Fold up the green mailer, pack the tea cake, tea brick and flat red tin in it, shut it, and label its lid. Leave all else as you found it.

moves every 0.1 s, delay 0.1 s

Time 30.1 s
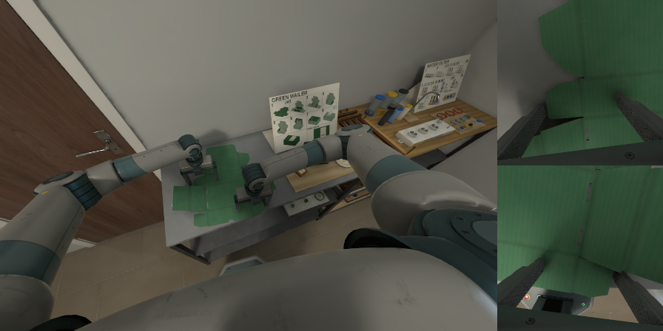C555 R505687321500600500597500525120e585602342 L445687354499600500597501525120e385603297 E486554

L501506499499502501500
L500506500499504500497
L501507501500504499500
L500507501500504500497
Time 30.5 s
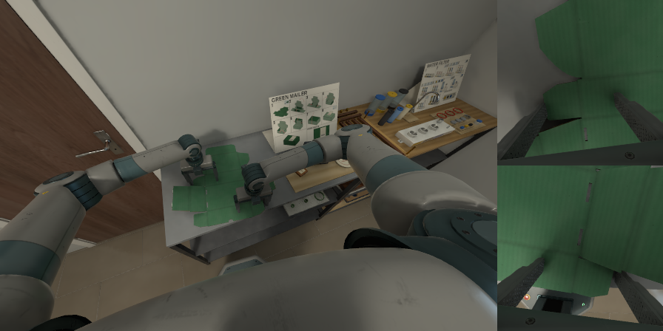C555 R505687321500600500597500525120e585602342 L445687354500600500597500524113e385603297 E486554

hold
L500506501499503503497e506498506
L500502500499502508500e513495513
L499499500497502513497
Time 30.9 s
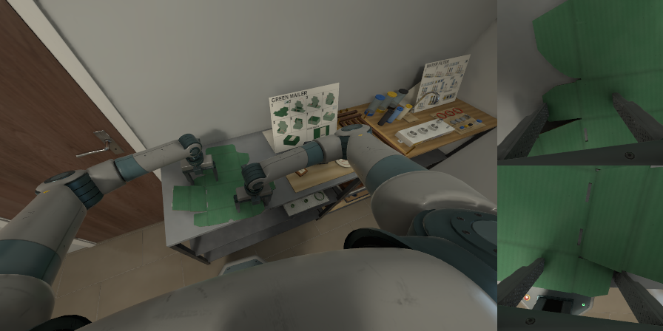C555 R505687321500600500597500525120e585602342 L446687355500600500598500521108e385603298 E486554

L500497499497501517500
L500496499496500519497
L501495499496500520500
L501495499496500520497
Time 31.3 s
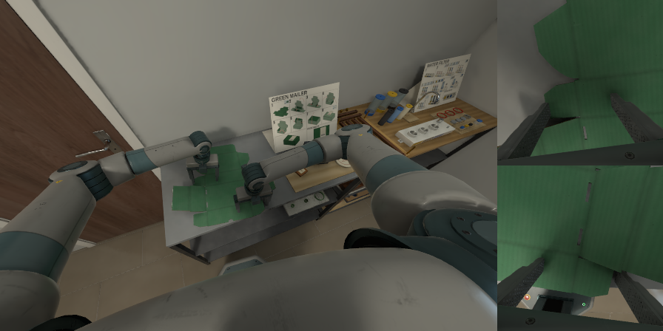C555 R505687321500600500597500525120e585602342 L446685355484599497597516520102e391600303 E486554

L502495499496500520500
L501497499497500517497
L499500499498500511500
L497503498499500504497
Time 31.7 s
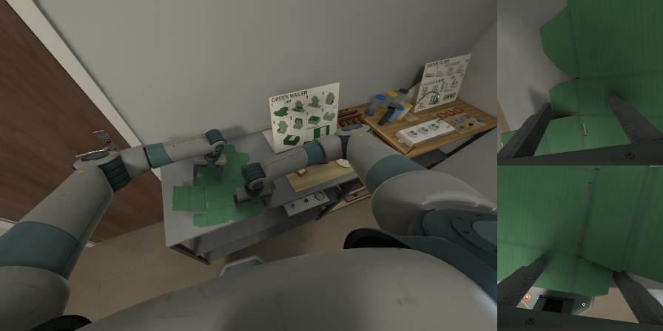C555 R505687321500600500597500525120e585602342 L447682355466594493592535519095e404598311 E486554

L495504498500500499500
L492507497501500493526
L490510497502500487500
L493514497504500483500
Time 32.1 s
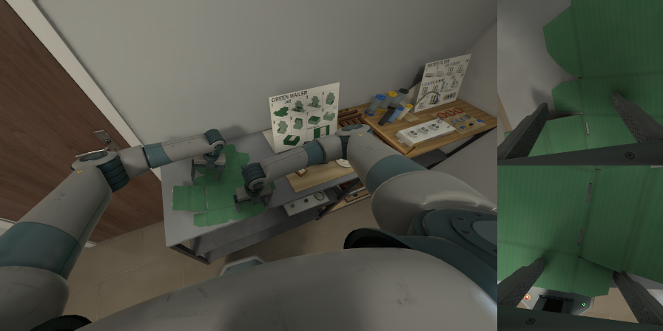C555 R505687321500600500597500524120e585602342 L446682355470595494593531519117e402598310 E486554

L496516497503500483500
L497514497503500485500e472507479
L497513497502500487500
L498511497502500490500
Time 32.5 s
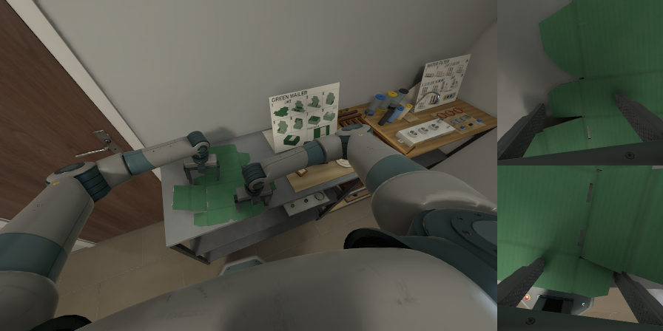C555 R505687321500600500597500525120e585602342 L445685355490600498597510520118e390600302 E486554

hold
hold
L499505498
hold
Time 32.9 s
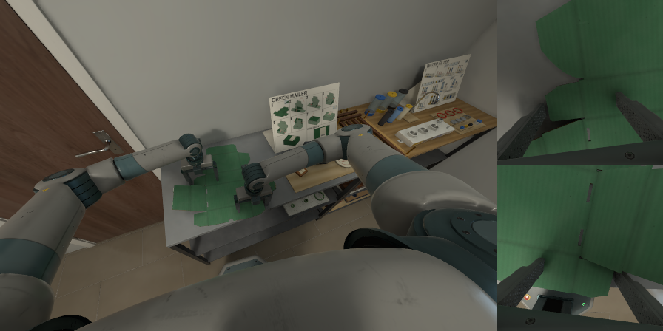C555 R505687321500600500597500525120e585602342 L445687355499600500598501520118e385602298 E486554

hold
L499506499499500500500
L500508499500501498500
L501508500
L502507500500501500490
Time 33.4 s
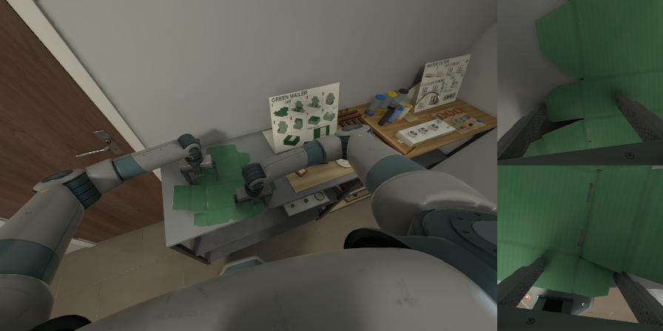C555 R505687321500600500597500525120e585602342 L445687355502600501598498519118e384602297 E486554

hold
L502506499
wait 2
L502506499500500502507
hold
L502504499499500506500
L502501499498500510490
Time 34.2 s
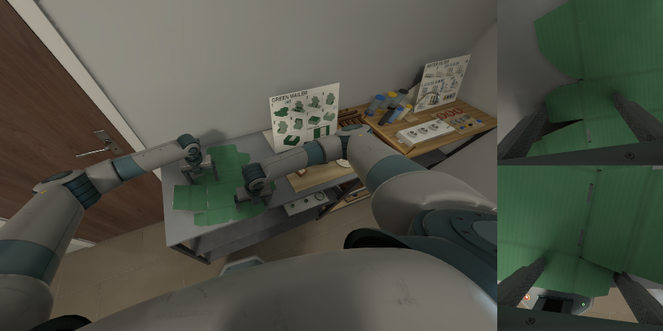C555 R505687321500600500597500524120e586602342 L445687356502600501598498519111e384602297 E486554

L503498499497500515500
L505498499496500517500
L506497499496500517500
L506497499496500517494
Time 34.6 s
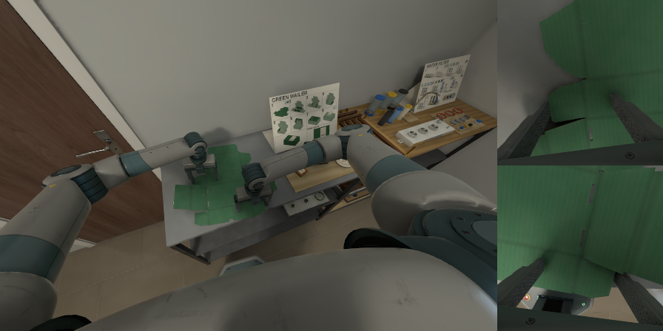C555 R505687321500600500597500524120e586602342 L445686356490600499598510519102e390600302 E486554

L507497499496500518500
L507498499496500517500
L507500498497500512500
hold
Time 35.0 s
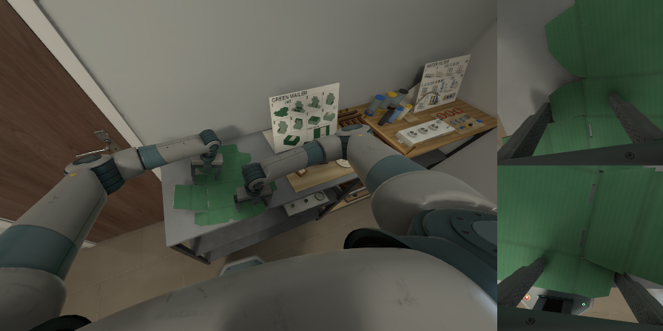C555 R505687321500600500597500524120e585602342 L446683356472596495594529518097e400598309 E486554

L504504498
hold
L503505498500500500500
hold
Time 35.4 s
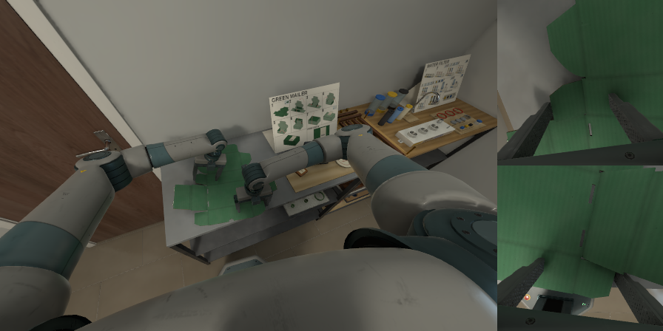C555 R505687321500600500597500524120e586602342 L447682356466594494592534518096e404598311 E486554

hold
L503501498
L502497499500501499507
L502496499500501495500
L502499499501501490520
L498502499502500488500e476500489
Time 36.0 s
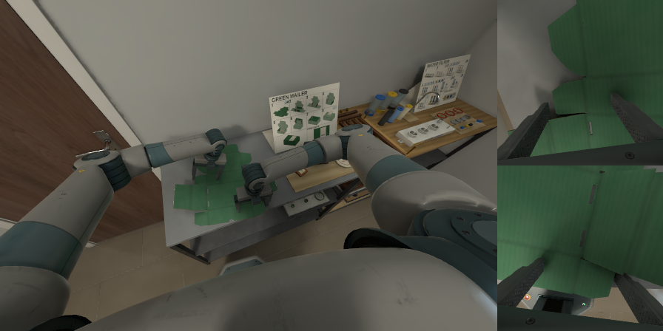C555 R505687321500600500597500524120e586602342 L447682356468594494593533517103e403598310 E486554

L499507499503500486500
L498508499503500486500
L498509499503500486500
L498512499503500486500
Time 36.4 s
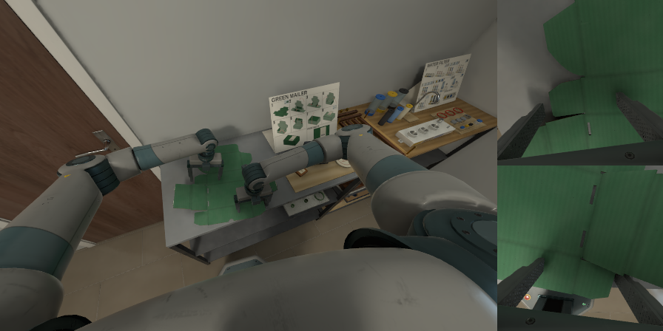C555 R505687321500600500597500524120e585602341 L447683355481598497596519518120e395598306 E486554

L499514500503500487500
L499513499502500490500
hold
hold
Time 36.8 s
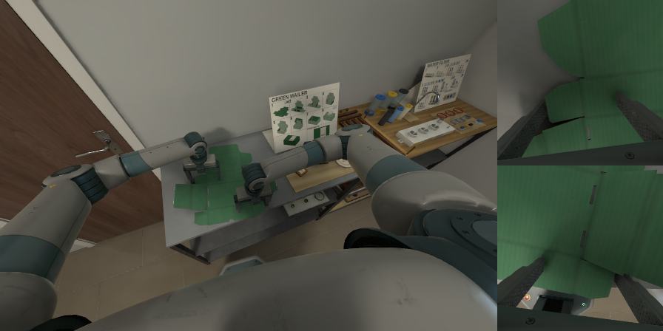C555 R505687321500600500597500524120e585602342 L447686356496600500598504518120e388601300 E486554

hold
hold
R500504497501504496500 L501504500499500502500
R498503494501508494490e481504503 L503504501499501504487
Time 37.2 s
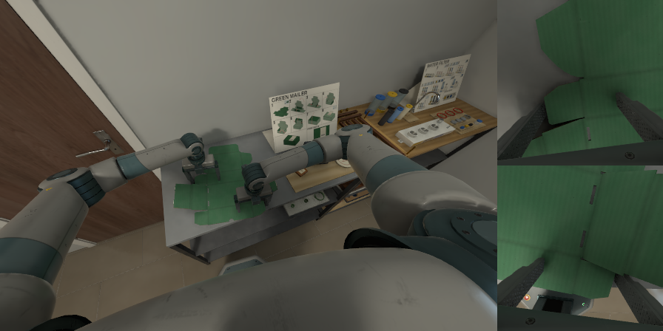C555 R505687321500600500597500524120e585602342 L447687356499600500598501518120e386602299 E486554

R497500494502508488500 L504501502498501510500
R497497495503505482488 L504497501497501517488
R496495497504503477500 L505495500496500522500
R494495498504502476492 L507494500496500524492
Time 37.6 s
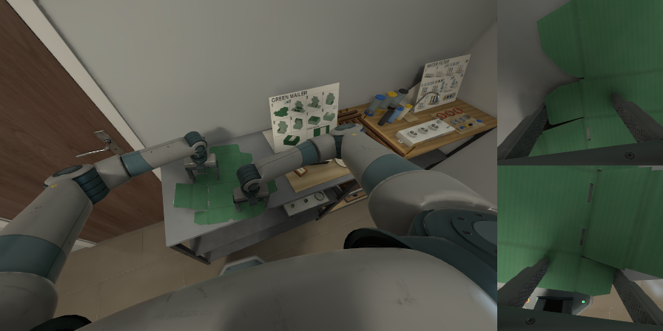C555 R505686320508600502598492518108e579602344 L447686357493600499598507517105e390601302 E486554

R493495498504501476500 L508495500496500524500
R492497498504500476490e429496504 L511496500496500523491
R490498498504500477500e427489503 L512497500496500522500
R489500497504500478489e427485501 L514500500496500521489
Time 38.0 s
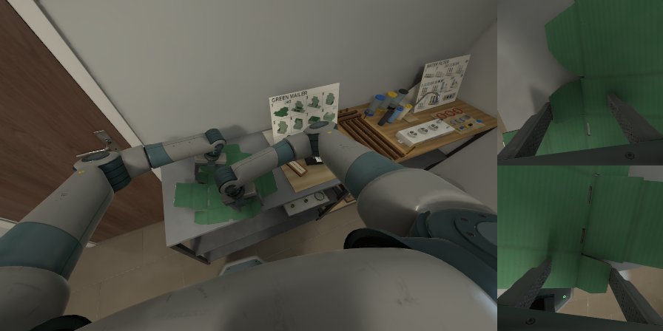C555 R503682320534594505593466516093e558602346 L448683358467594495593533516090e405598311 E486554

R488501497504500480500e429484497 L515501500496500520500
R489503498503500481489e435485493 L514503500497500519488
R488505497502499487500e448488492 L515504500498500514500
R490507498501500492487e464491493 L513506500499500508488
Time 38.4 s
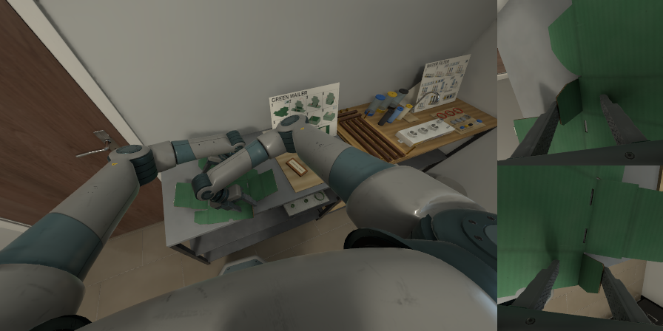C555 R499681319555583509582444514068e535596346 L452681358446584491583555514066e424598316 E486554

R489510498501499499500 L514509500500500501500
R491510498500500503490 L512509501501500498487
R488512498500500506490 L514511501501500495500
R489511498499500506490 L511509501501500495490
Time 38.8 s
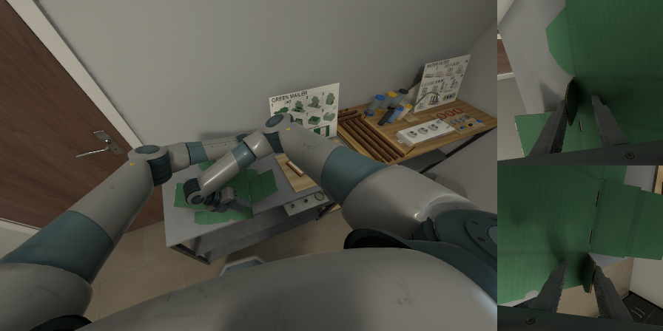C555 R497682318560579510578439513041e526594344 L455683358440580490578561513038e432599317 E486554

R487512497499499506490 L513511501501500494490
R489511497499499506482 L511510500501500494485
R490510497 L511509500
R494507498499500504500
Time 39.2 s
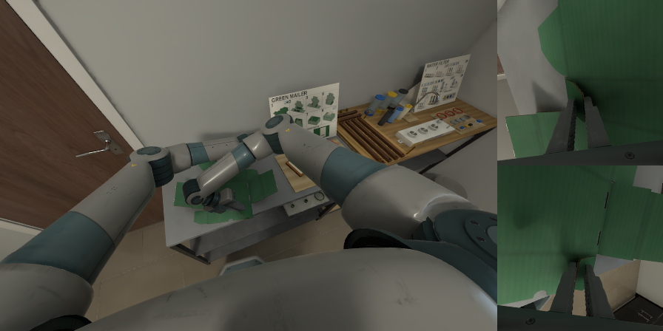C555 R494685318557582510581443513013e526595344 L458685359444582490581557514014e433600316 E486554

hold
hold
R495501499 L506501499
R497494499499499505500 L504494499501500495500
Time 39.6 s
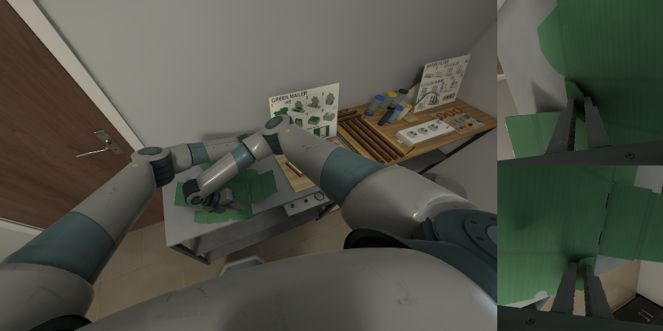C555 R493685318557582510581442513013e525595344 L458685359443582490581557513014e433601317 E486554

R504485500498499510500 L497486497502500490500e466489501
R513477503497499515537 L487477494503499485536
R521472508496500522500 L480471489503499479500
R524471513495500527540 L477469483504499474540
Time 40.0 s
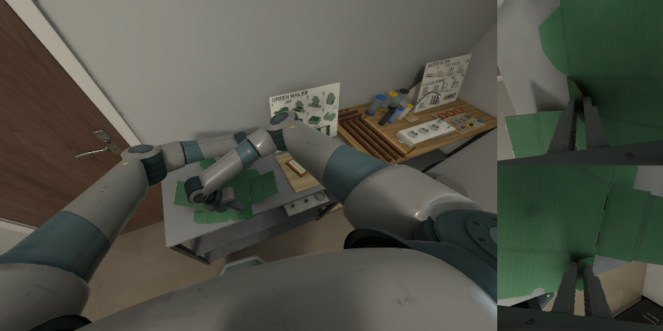C555 R495681317550586509585449514011e532592345 L458682357450586492585551513020e425598316 E486554

R523472522495500532540e609467518 L479471475505499469533
R519473531494500534540e618470507 L482473466506499466540
R513478543495500531540e607473498 L488478454505499469522
R506485554496500525540 L495484443504500475516
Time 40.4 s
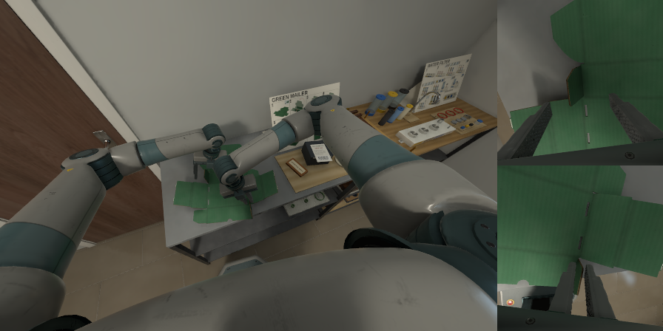C555 R502673323520598503596479516031e563583352 L451673351479598497596521516100e395595307 E486554

R498494566498500516540 L503493432502500484500
R492502576499500508540 L509502422501500491500e467515462
R489507582500500503525 L512507417
R487509581 L513509419
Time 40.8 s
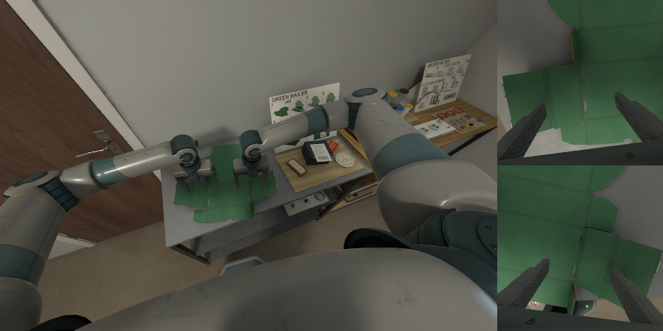C555 R502670346498600499599502517115e583577351 L451670329501600501599498516116e374600289 E486554

R491506559 L509507439
R495503533
L502501485
hold
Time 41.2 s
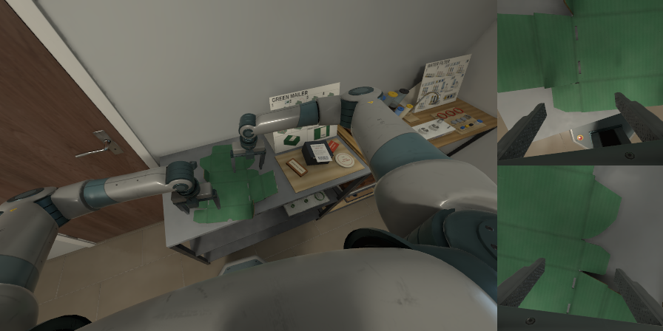C555 R499672364498600499599502517116e581577351 L454672311502600501599497517116e372604284 E486554

hold
hold
hold
R503521496500504500500e498511498 L498520503500503500500
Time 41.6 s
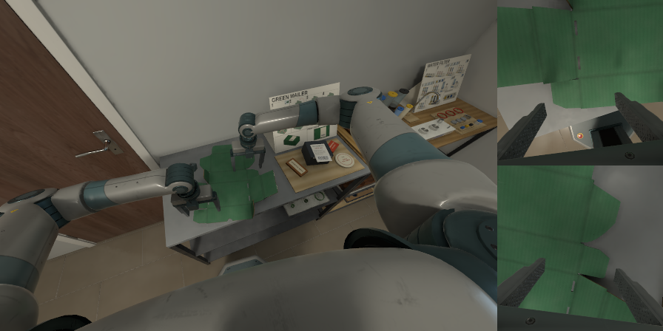C555 R499672365498600499599502517116e580577351 L454672310502600501599498517116e372604284 E486554

R506540494500506500500e497522495 L496539506500506500500
R507547494500506500500e496526494 L496546506500506500500
R504538496 L498538505500505500500
R499523497501502500500 L502523502
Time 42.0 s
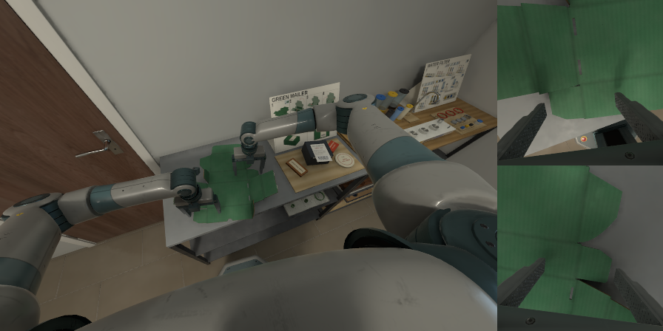C555 R500683364498600499599502512116e580582350 L453683312502600500599498512116e373607282 E486554

R495511497501501500497 L506511501501501500497
R494505498 L506506500
R497504499500501500497 L504505499500500501497
R498506499500501499500 L502506499500500501500
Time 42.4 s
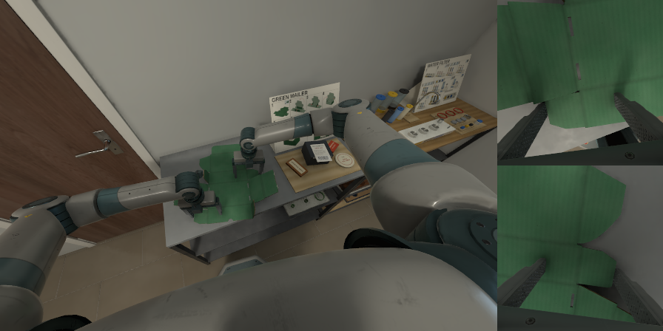C555 R500687364498600500599502511112e578585350 L454687313502600500599498510111e374610282 E486554

R498508498500501499497 L502507500500500501497
hold
R498507498500501498497 L502507500500500502497
R498504498500501492500 L502504500499500507497
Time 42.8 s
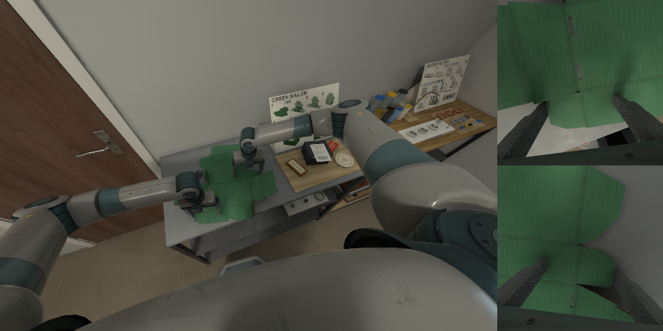C555 R499687365498600500599502511112e578586351 L454687314501600501599498510111e374610283 E486554

R498501498501501485497 L503500500498500514497
R497497498501501480497 L504497500498500520497e540501536
R495496498502501477497 L505495500497500523497e548500541
R494496497502501477497 L507495500497500523497e552495544
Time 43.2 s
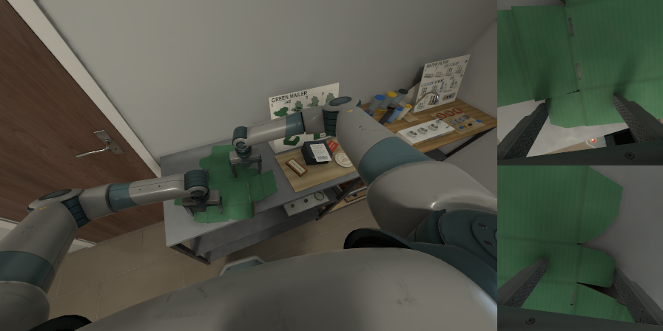C555 R499685365511599501599489511111e571585353 L454686314489599499599511510110e379610288 E486554

R493496497502501477497 L508496500498500523497e553490544
R493499497502501482497 L507498500498501518497e545487537
R494501497501501487497 L506500500499501513497e533488527
R497504498501501494497 L503503500500501506497e516489516
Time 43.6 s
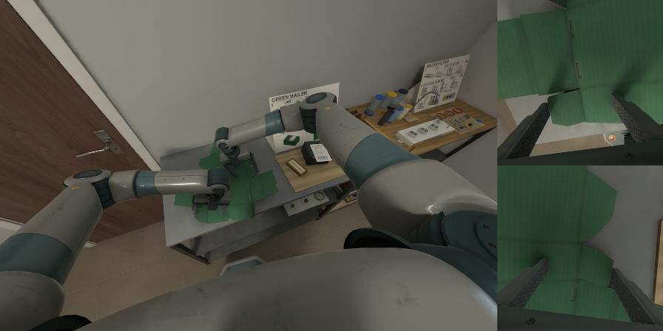C555 R498682364533594504594467510105e554582354 L456682314467594496594533510104e394607301 E486554

R499506498500501499497 L501505500500501501497
R502508498500501503497 L499507499500501497497e495493501
R503509498499501505517 L497508499500501495518
R505512499499501511500 L495511499501501489500
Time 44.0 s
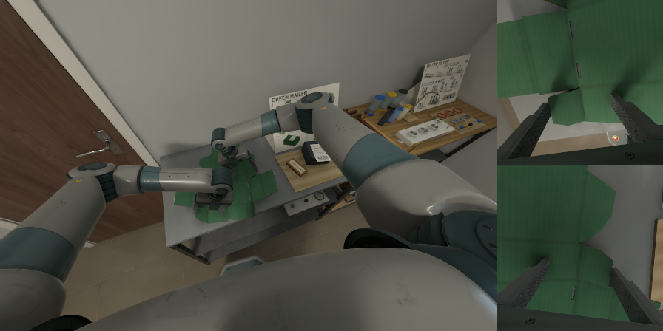C555 R497682364534594504593466510103e550582354 L456682314465594497593535510103e397603305 E486554

R506516498498501516500 L498515499502500483500
R504518497498500519500 L497517499502500482500
R503516497498500517500 L498515499502500483500
R503515497498500514500 L498514499501500485500
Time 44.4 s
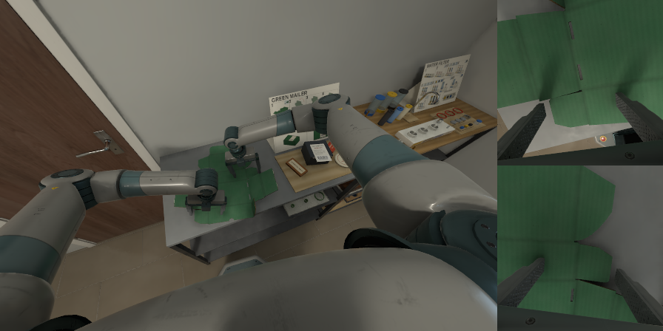C555 R499684364516599502598483510119e563583353 L454684313483599498598517510118e386602299 E486554

R502514497498500512500e526509494 L499513499501499488500
R502512497498500508500 L499511499501499492500
hold
hold
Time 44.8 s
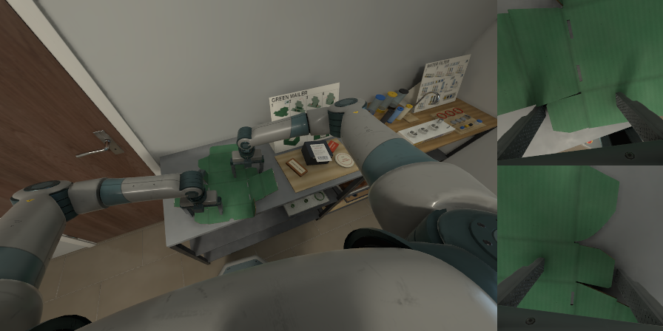C555 R499687364501600501599499510119e575585351 L454687313498600500600502510119e376603290 E486554

hold
hold
R499506499500497497500 L503504497499497504500
R496506501500495497489 L506503495499495507488
R495503501501495491500 L507500495498495512500
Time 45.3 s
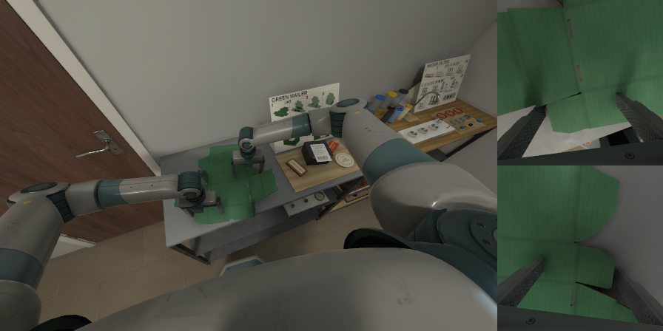C555 R499687364500600500599500510119e576585351 L454687313499600500599501510119e375603289 E486554

R497499500502496484494 L506498497497496518484
R496497500503498478500 L505495498496498523500e551501538
R495496499503499476492 L506495499496499525492e558500540
R494496498503499475500 L507495500496500525500e562495541
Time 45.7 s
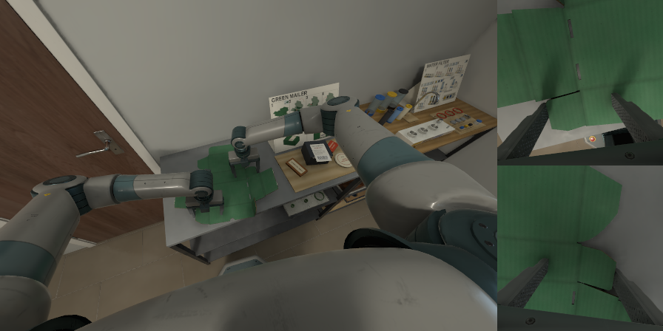C555 R498685365511599502598489514105e567584353 L456685313485599498598515515104e384604296 E486554

R492498498503499476490 L509497500496500524491e564490540
R491498497503499477500 L510498500496501523500e566485538
R490501497503499478489 L510500501497501523489e567484534
R488502497503499479500 L511501501497501522500e568484529
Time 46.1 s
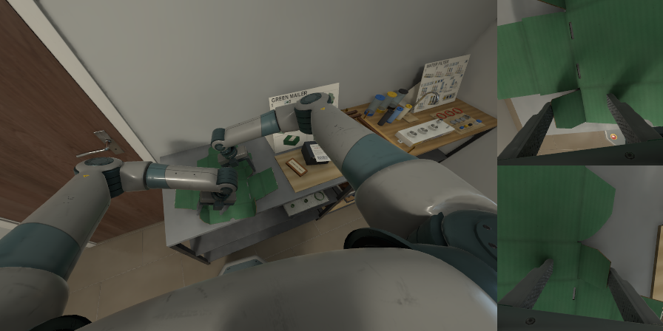C555 R496682365537593505592463513088e547583353 L458682313459591493590541514088e404600310 E486554

R490503497503500481489 L510503500497500520489e565486523
R488505496502500486500 L511505501498500514500e553490516
R491507497502500491488 L509507500499500508487e536492510
R489510497501499497500 L510510501500500501500e521493506
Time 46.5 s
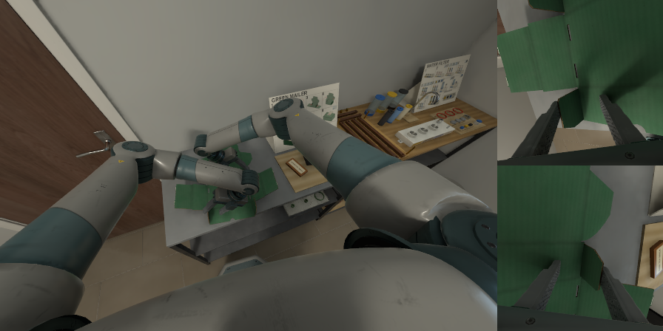C555 R492681364555583508582444512066e529585349 L461681313440579491578561512065e424595318 E486554

R491510497500499500487 L508510500500500497490e509493504
R488512497500499503500 L511511501501500494490e503496502
R490511497500500504487 L510511500501500493490
R488512497 L512512501501500492490
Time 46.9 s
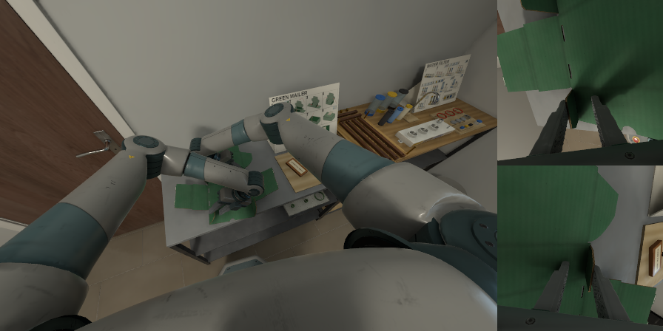C555 R490683364558581509580442512037e524587347 L464683314439579491578562512038e429593320 E486554

R490510497499500504487 L511511501501500492490
R490510497499500504500 L510510501501500493485
L506507500
hold
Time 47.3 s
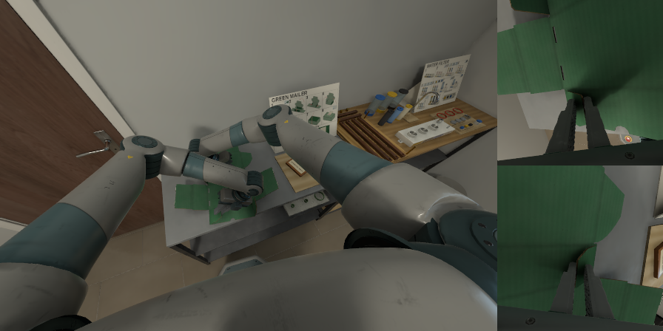C555 R487685364557582509581443512014e523588346 L466685314443582491581557513014e428593320 E486554

hold
hold
R494507497
R494503497 L505502500
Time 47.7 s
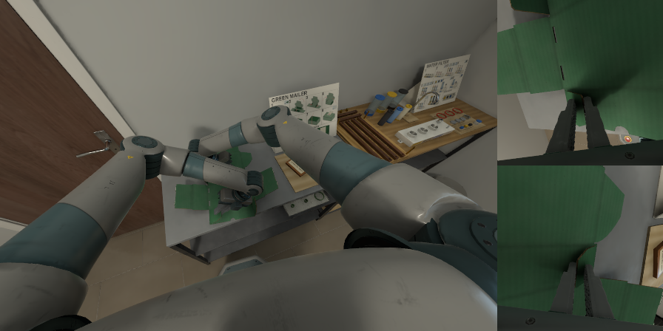C555 R487685364557582509581442513014e522588346 L466685314443582491581557513014e428593320 E486554

R496498497499501504510 L504497500501501497510
R505496499497503501500 L495495498502503500500
R515497500495504498500 L485496496505505502500
R525497504492506498500 L476496495509506503500
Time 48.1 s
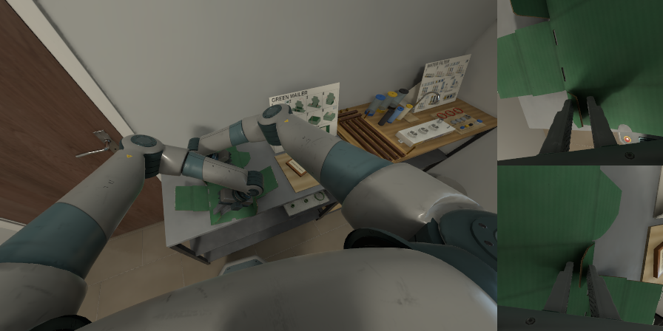C555 R488683363557582506581443513024e523587345 L466683313443582494581557512024e428592319 E486554

R527497506489506501500e521498507 L475497494514506499500
R520498506486506509492e531496510 L483499496519507492492
R512499506483505516500 L488500497523507486500
R507499506482505521500 L493501498525508481500e461495492
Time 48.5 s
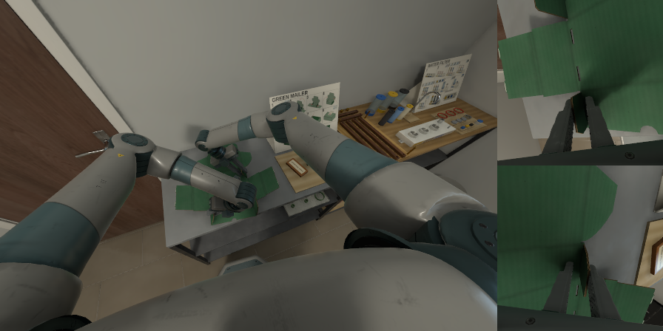C555 R495683365554584493584447514016e529587347 L459683312446583510584553515016e422591318 E486554

R505500507481505523500 L495501498526508479500e459499489
R504499507481506524500 L496500499527508478500e459504486
R504499507481506524500 L496499498527508478500e458511481
R504498507481506524500 L496498498527508478500e450523470
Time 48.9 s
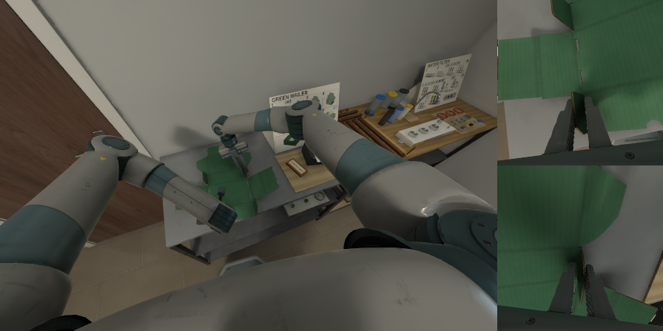C555 R496683367531591472595473518016e543587350 L457683312467586539594527519016e410590315 E486554

R504497507482505523500 L497497497526508479500e445531461
R503497504487504517500 L498497498519506484500
R501498502493502510484 L499497498511503491484
hold
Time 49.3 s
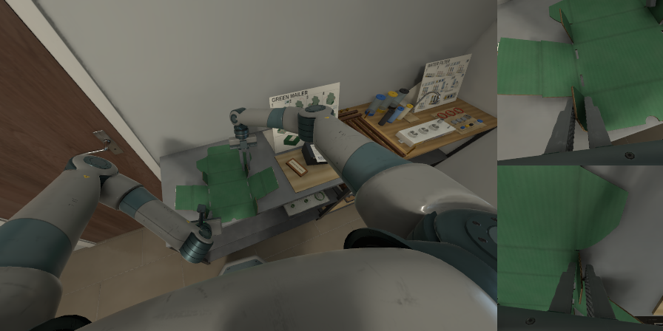C555 R497682369509589455599498515014e553590350 L456683311488578561599502516014e395598305 E486554

hold
L500500498500501500500
hold
hold
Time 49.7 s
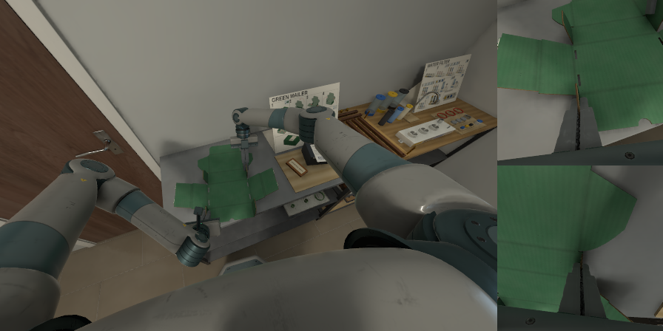C555 R497682369506588453599502516002e554591350 L456682312490576564599500516002e393600304 E486554

hold
L500499500489500500500e482490495
L500496503479500498500e468480490
L499494505470500496500e460469489
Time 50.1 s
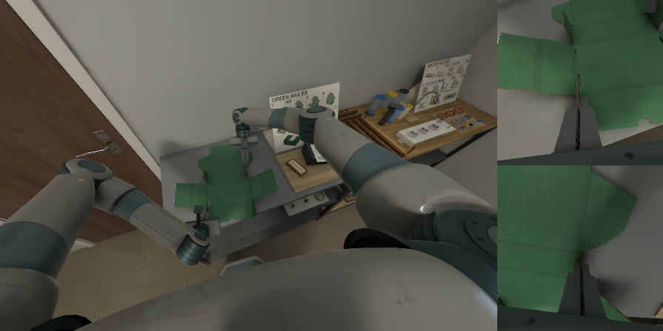C555 R497682369506588453599501516002e554591350 L456682312490582557599501516002e389598302 E486554

L499493506467500495500
L499493506466500494500
L500493506465499494500
R503499500502500499500 L501494507465499494500
